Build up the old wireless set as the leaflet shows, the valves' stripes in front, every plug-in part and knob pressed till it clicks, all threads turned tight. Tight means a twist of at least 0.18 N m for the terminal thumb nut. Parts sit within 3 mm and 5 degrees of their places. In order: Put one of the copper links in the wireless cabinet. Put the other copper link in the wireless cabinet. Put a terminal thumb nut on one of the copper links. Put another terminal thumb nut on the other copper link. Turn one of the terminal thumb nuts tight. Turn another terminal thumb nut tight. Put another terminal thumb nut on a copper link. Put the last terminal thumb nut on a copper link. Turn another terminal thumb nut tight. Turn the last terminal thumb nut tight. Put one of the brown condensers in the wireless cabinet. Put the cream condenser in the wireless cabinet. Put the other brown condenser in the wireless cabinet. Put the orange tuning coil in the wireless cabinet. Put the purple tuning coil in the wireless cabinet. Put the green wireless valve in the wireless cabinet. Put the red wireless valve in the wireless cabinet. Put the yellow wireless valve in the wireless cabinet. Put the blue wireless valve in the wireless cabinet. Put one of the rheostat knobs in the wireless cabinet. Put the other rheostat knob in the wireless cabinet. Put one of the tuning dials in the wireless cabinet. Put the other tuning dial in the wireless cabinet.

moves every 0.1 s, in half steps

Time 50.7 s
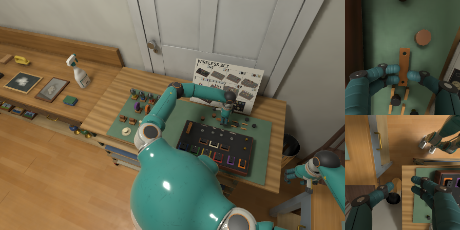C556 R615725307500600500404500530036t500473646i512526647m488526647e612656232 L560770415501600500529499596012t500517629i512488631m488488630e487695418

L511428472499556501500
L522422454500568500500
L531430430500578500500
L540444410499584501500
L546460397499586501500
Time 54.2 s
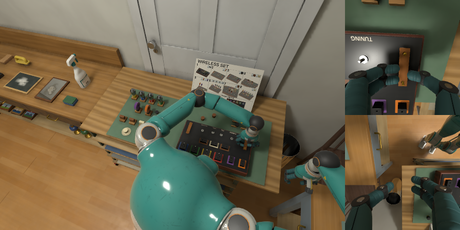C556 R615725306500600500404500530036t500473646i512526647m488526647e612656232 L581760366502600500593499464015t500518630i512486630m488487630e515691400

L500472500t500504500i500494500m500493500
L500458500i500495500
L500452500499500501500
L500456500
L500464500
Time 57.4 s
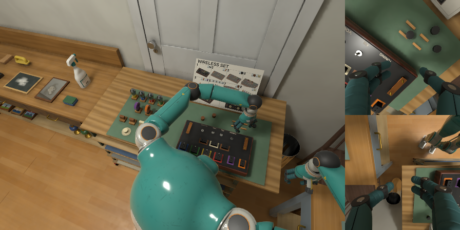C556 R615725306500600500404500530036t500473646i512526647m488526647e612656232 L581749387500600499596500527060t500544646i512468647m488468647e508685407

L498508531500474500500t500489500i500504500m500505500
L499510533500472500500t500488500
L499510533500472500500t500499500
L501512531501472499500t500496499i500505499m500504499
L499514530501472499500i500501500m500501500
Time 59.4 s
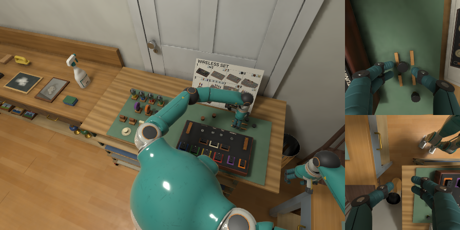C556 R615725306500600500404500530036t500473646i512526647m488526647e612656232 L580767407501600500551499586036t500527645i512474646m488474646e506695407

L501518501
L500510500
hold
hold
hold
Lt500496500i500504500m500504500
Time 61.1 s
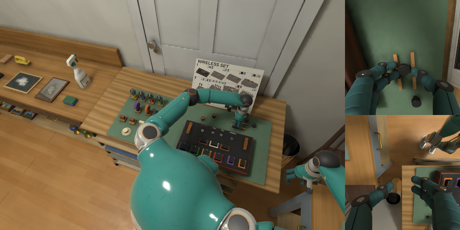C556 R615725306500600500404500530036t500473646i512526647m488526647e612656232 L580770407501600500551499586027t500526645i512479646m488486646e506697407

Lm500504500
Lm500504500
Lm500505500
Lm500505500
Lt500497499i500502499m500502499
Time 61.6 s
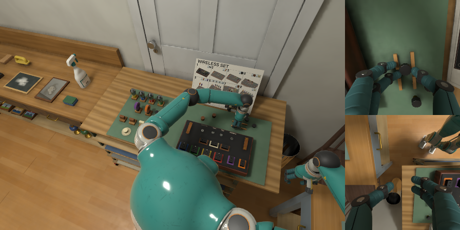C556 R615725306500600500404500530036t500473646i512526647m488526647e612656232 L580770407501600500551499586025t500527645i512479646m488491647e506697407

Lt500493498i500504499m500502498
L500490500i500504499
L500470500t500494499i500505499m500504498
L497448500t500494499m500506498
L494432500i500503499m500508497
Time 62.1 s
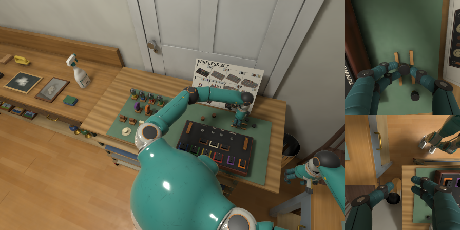C556 R615725306500600500404500530036t500473646i512526647m488526647e612656232 L580764407501600500551499586020t500524645i512484645m488490647e505693408

L490420499t500494499i500503500
L482408499m500509497
L469402498i500502500
L456406496t500493498i500502499m500510496
L442416494499500501500t500491498i500503499m500511496
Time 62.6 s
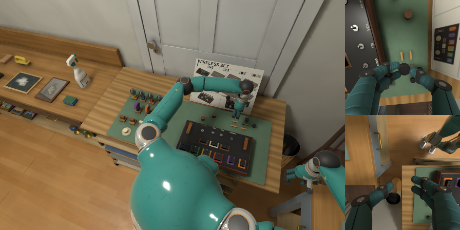C556 R615725306500600500404500530036t500473646i512526647m488526647e612656232 L575743407501600501551499586018t500523645i512487645m488490647e498680414

L428426494t500490497i500504499m500512495
L416440494t500489496i500504498m500513494
L408454494e417466525
L409470493t500488496i500505498m500515494
L414480494
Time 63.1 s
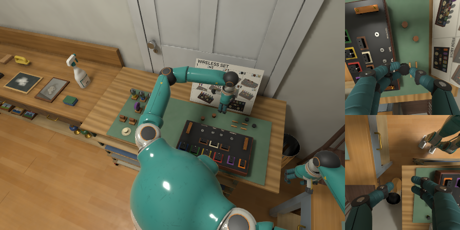C556 R615725306500600500404500530036t500473646i512526647m488526647e612656232 L553726406501600501551499586016t500522645i512488644m488490647e477671421

L428492494
L443496495
L463500498t500490497i500502500m500513495
L482500499t500492498i500501500m500511495
hold
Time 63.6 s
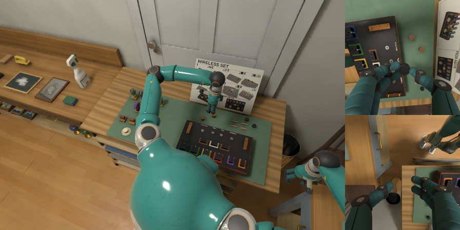C556 R615725306500600500404500530036t500473646i512526647m488526647e612656232 L537724404501600500551499586017t500523645i512487645m488490647e464670423

hold
hold
B500501504
B499502515
B499505530
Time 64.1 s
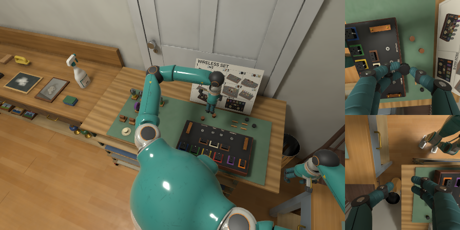C556 R614725309500600500404500528036t500473646i512526647m488526647e612656235 L535724405500600500550500587017t500523645i512487645m488491647e462670422

B499507545
B498509557
B497510565
L500500500 B497511570
B498510569
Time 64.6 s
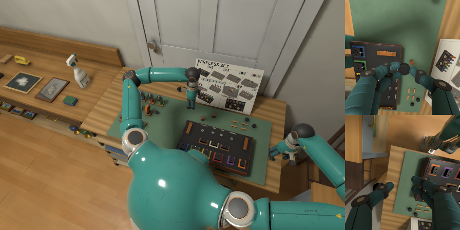C556 R606725334500600500400500509036t500473646i512526647m488526647e618656264 L510724414501600500533500595017t500523645i512487645m488491647e431670416

B498510566
B498509559
B498507548
B499505534
B499503519
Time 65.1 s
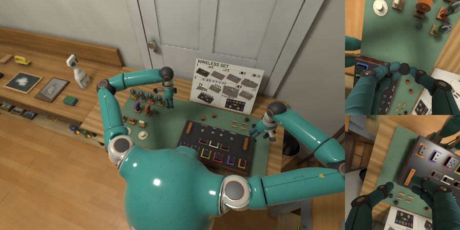C556 R590725360500600500401500488036t500473646i512526647m488526647e617656293 L479724418501600500511500599017t500523645i512487645m488491647e404670403

hold
hold
hold
hold
hold
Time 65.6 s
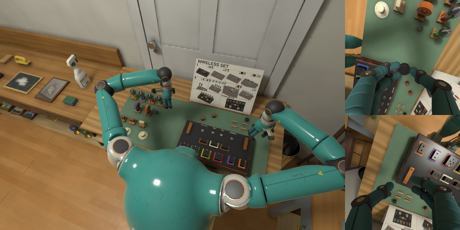C556 R588725362500600500401500486036t500473646i512526647m488526647e617656294 L477724417501600500509500600017t500523645i512487645m488491647e403670403

R504500526500470500500
R508502555500438500500
R510506571500422500500
R509506576500416500500
R508508574499414498500
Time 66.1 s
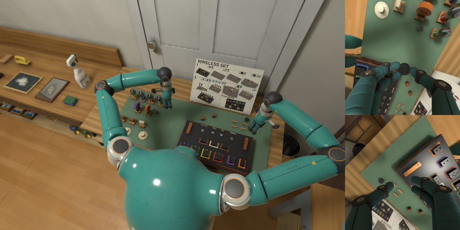C556 R590726376499600500422499437036t500473646i512526647m488526647e616658306 L476724418500600500509500600017t500523645i512487645m488491647e402670403

R508512574501414497500e483510562
R510516571502414499500
R510520571502414499500
R510526571500412500500
R510530567500414500500
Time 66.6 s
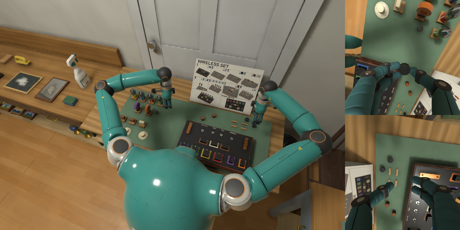C556 R592731395499600499491499400036t500473646i512526647m488526647e610664324 L476724417500600500509500600017t500523645i512487645m488491647e402670403

R509536563502414499500
R507544559502414499500
R507550553502414499500
R507558548502412499500
R507564540501412497500
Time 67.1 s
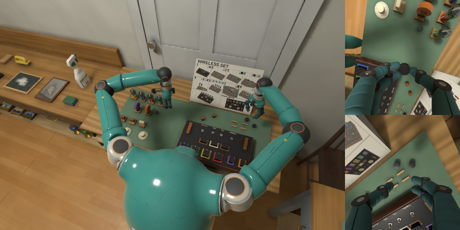C556 R595743411499600499565500424036t500473646i512526647m488526647e603675338 L476724417500600500509500600017t500523645i512487645m488491647e402670403

R503568531501414497500
R501570521502416499500
R501570515502418499500e483536517
R501562508500432500500e488530513 Li500501500m500512495
R501548504500454500500e492526507
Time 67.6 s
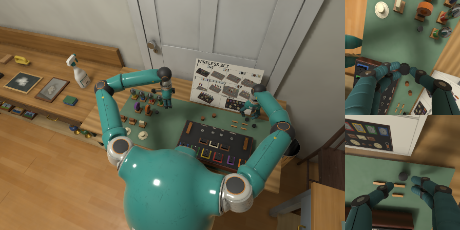C556 R595761417500600500599500488036t500473646i512526647m488526647e597685344 L476724417501600500509500600017t500523645i512487645m488491647e402670402

R502532499500476500500
R501504502502492499500
hold
hold
R501514502 Lt500490497m500513495
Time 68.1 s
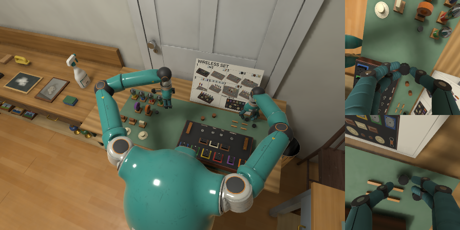C556 R595765417500600500600500499036t500473646i512526647m488526647e597688344 L476724417501600500509500600017t500523645i512487645m488491647e402670403

R503526503 Li500502500
R503530501 Lm500513494
R503520501 Lt500489497i500502499m500514494
R500512500
hold
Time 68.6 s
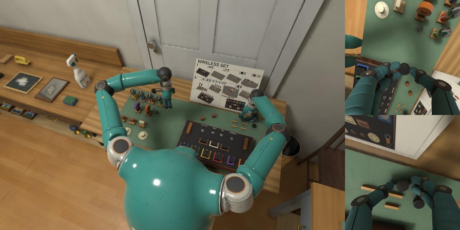C556 R596771417500600500600500499036t500473646i512526647m488526647e596691345 L476724417501600500509500600017t500523645i512487645m488491647e402670403

hold
hold
Rt500505500i500494500m500494500 L520502490500486500500
L542502482500472500500
Rt500505500i500494500m500494500 L554504478500468500500
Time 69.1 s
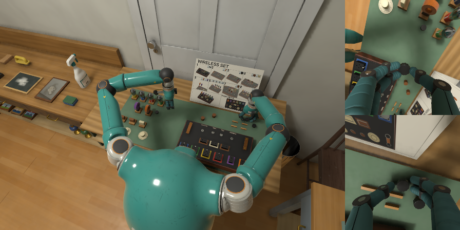C556 R596771417500600500600500499032t500475646i512524647m488524647e596691345 L479724416501600500502500600017t500523645i512487645m488491647e406670404

Rt500505500i500494500m500494500 L554506478500466500500
Rt500505500i500494500m500494500 L551510477500466500500
Rt500505500i500494500m500494500 L551514477500466500500
Rt500501500i500499500m500494500 L549518477500466500500
R500496500500498500500t500502499i500497499m500498499 L548522480500466500500
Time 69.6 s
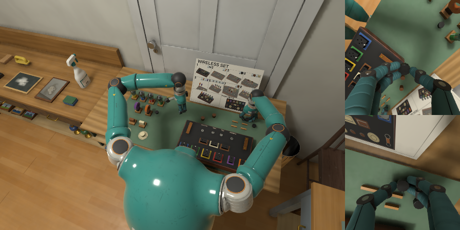C556 R596771417500600500600500499019t500481646i512517648m488516647e596691345 L493727410500600500471500596017t500523645i512487645m488491647e419671407

R500480500500496500500t500507498i500494498m500495498 L544530481500466500500
R499458498500496500500t500512495i500490496m500493496 L541536483500466500500
R496436491500492500500t500511496i500491497m500493497 L535542485500466500500
R494424479500488500500t500511496 L527546488502466499500
R488420457500484500500i500491497m500493498 L520552490501466497500
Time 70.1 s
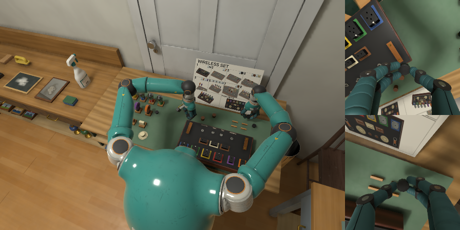C556 R595758415500600500600500506017t500482645i512516647m488515646e600684342 L505737405500600500440500580017t500523645i512487645m488491647e430676408

R483424436498482501500 L512554493500466500500
R478438419499482503500t500511496i500490497m500492498 L507550497500474500500
R475454405499482503500t500513495i500489496m500491497 L502544499500482500500
R475472398498482501500t500514495i500488496m500490496 L500526500
R474484397498482501500
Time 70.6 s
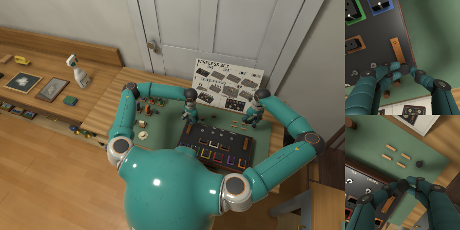C556 R589743393501600501597499522016t500482645i512516647m488515647e612672323 L507749404500600500424500566017t500523645i512487645m488491647e432682409

R475500405498484501500e527480430
R479516420499486503500e518488446
R486530450499490503500
R493540477498492501500
R497528493
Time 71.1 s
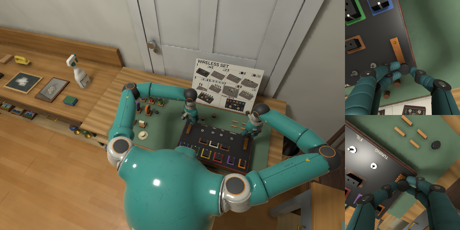C556 R585747375500600501594500533016t500482645i512516647m488514647e617671311 L507749404501600500425500566017t500523645i512487645m488491647e432682409

hold
hold
hold
R500502500
L504502499
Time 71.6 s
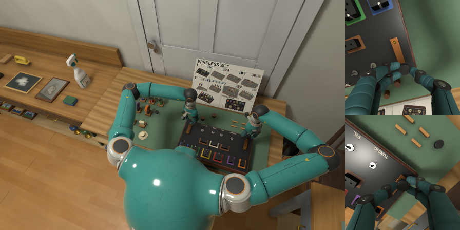C556 R585749375500600500594500534016t500482645i512516647m488514647e617671311 L507749404501600500425500566017t500523645i512487645m488491647e432682409

L509502496502498499500
L508504499
L503508501
L500510500
L500510500
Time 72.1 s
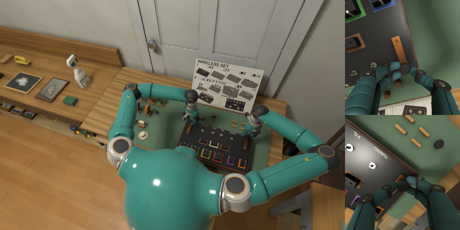C556 R585750375500600500594500534016t500482645i512516647m488514647e617671311 L508751404501600501424500565017t500523645i512487645m488491647e433683409

L500510500
L500510500
L500506500
L500500500t500488496i500501500m500515493
Lt500487495i500502500
hold
Lm500516493
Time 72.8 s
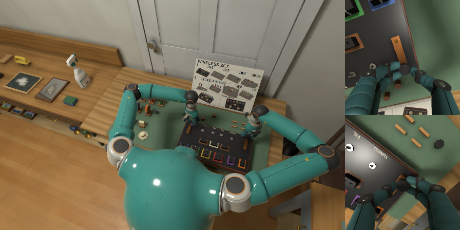C556 R585750375500600500594500534016t500482645i512516647m488514647e617671311 L508752404501600501424500565016t500523645i512488645m488491647e433684409

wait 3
R498502501
R496504500
R497508499
R499508498
R500510500
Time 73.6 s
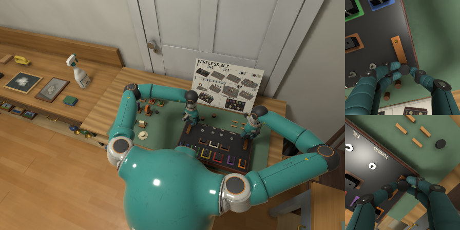C556 R584751375500600500594500534016t500482645i512516647m488514647e617672311 L508752404501600501424500565016t500523645i512488645m488491647e433684409

R500508500
R500508500
R500508500
hold
hold
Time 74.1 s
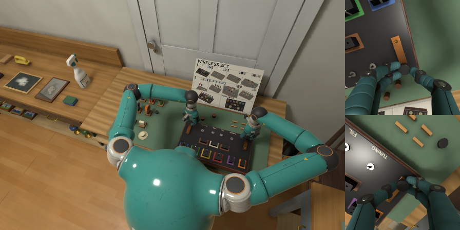C556 R584753375500600500594500534016t500482645i512516647m488514646e617673311 L508752404501600501424500565016t500523645i512488645m488491647e433684409

R500502500500512500500 L502500499500512500500
R498502501498524501500t500515494i500487495m500490496 L502500499500526500500t500486495i500503499m500517492
R498500501498542501500 L499500498501544502500t500485495
R498500501500560500500m500489496 L499500498501560502500
R498502501500570500500 L499500498500582500500
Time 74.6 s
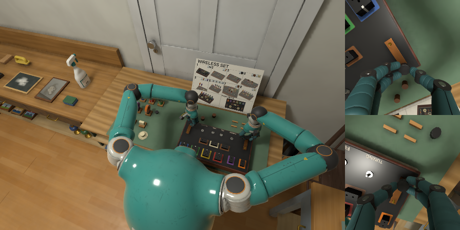C556 R584753375500600500600500504016t500482645i512516647m488515647e617673312 L508752403500600501448499585016t500523645i512488645m488491647e433684409

R498502501500576500500 L499500498500598500500
R498500501500580500500e499494503 L497500499500604500500
R498500501500580500500 L497500499500604500500
R499500503500580500500 L498500501500606500500e496492500
R499502503500578500500 L498500501500606500500
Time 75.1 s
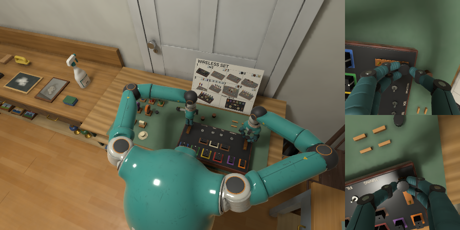C556 R584753375500600499582500442016t500482645i512516647m488515647e617672312 L507752403501600500529499596016t500522645i512488645m488492647e432684409

R499502503500578500500 L498500501500608500500
R499500503500580500500 L498500501500606500500
R499500503501580502500 L499500503500606500500
R499500503501578502500e500494500 L499500503500606500500
R499500503500580500500 L499500503502608499500e498494501
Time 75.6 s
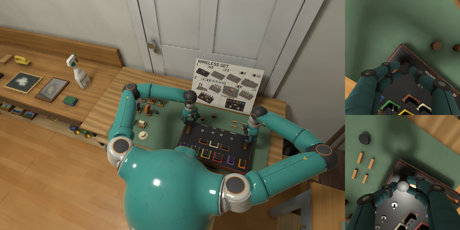C556 R584753376499600499514499401016t500482645i512516647m488515647e617672312 L506752403501600500598499518016t500522645i512487645m488491647e431683409

R499500503500580500500 L500500504502606499500
R501500502500580500500 L501500504500606500500
R501500502500580500500 L501500504500606500500
R501502502500580500500 L501500504500608500500
R501502502500578500500 L503500503500606500500
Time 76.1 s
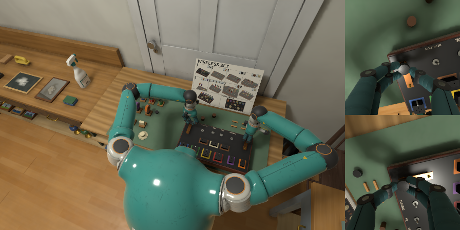C556 R584753376499600499444499417016t500482645i512516647m488514646e617672313 L506752404501600501569500428016t500522645i512487646m488491647e431683409

R501500502500580500500 L503500503500606500500
R501500502500578500500e499492503 L505500502498604501500e504494499
R501500502500580500500 L505500502498608501500
R501500502500580500500 L504500500500608500500
R500502500502580499500 L504500500499606498500
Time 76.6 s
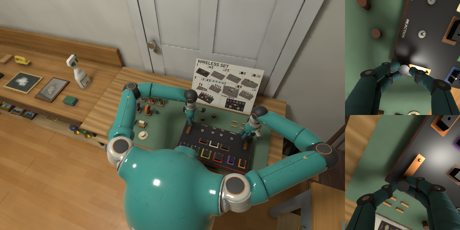C556 R584753376499600499403499477016t500482645i512516647m488514646e617671313 L507752405500600501478501402016t500522645i512487646m488491647e432682409

R500500500502580499500 L506500500500606500500
R500500500500580500500 L506500498500606500500
R501500502500580500500e499496503 L506500498500606500500
R501500502500578500500 L504500499498606501500e504494500
R500500500500574500500 L503500497500600500500
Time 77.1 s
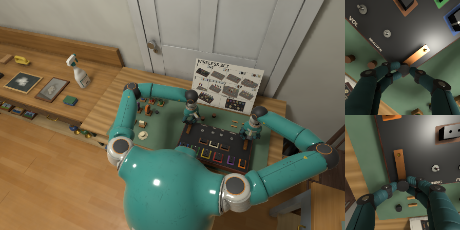C556 R584753376500600500410500543016t500482645i512516647m488514646e617671312 L508752405500600501410501455016t500522645i512487645m488491647e433682409

R500500500500548500500 L503500497500562500500
L502500499500524500500
hold
hold
R501500502500498500500t500512496i500490497m500493498 L502500499500496500500t500489496m500513494
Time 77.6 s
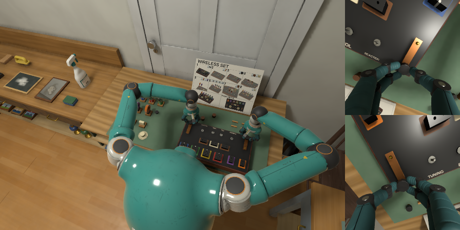C556 R584753375500600500425500566016t500482645i512516647m488514646e617671312 L508752404501600501400501493016t500522645i512487645m488491647e433682409

R501500502500494500500t500504499i500497499m500497499 L502500499500494500500t500496499i500501500m500504499
R498500501500484500500t500499500i500501500m500501500 L499500498500484500500t500501500i500499500m500499500
R498502501500468500500t500498500i500502500m500502500 L497500499498468501500t500502500i500497500m500498500
R498502501500438500500t500497500i500503500m500504500 L497502497498436501500t500503500i500496500m500497500
R498500501500410500500t500497500i500504500m500505500e500498500 L497502497500408500500t500504500i500495500m500497499
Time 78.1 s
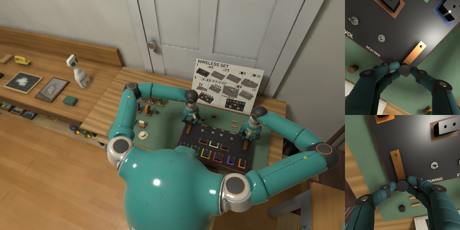C556 R584753376499600500414500551021t500479646i512518647m488516647e617671312 L508752404500600500403500474021t500525646i512486645m488488647e433682409

R499500498500396500500t500495499i500506500m500508500 L497502497500394500500t500504500i500492501m500487499
R499500498500392500500t500497500m500506500 L496502500500392500500t500501500i500493501m500487498
R500500500500392500500t500499500 L498500501500390500500t500497500m500488499
R500500500500394500500e500498500 L501500502500392500500m500496500
R500500500500392500500 L500500500500392500500i500498500m500501500
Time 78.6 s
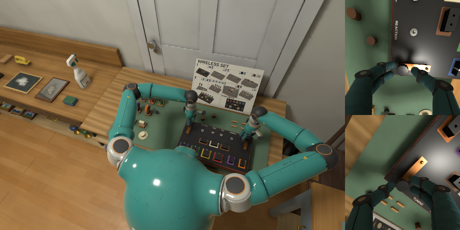C556 R584753375499600500414499449031t500475646i512524647m488523647e617672312 L507753404500600500478500403033t500526646i512478646m488473646e433683409

R500500500500392500500 L500500500500392500500
R500500500500392500500 L500500500500390500500m500502500e497496499
R500500500500392500500 L500502500500390500500
R500500500500392500500 L500500500500394500500
R500502500500392500500e500500500 L500502500500392500500
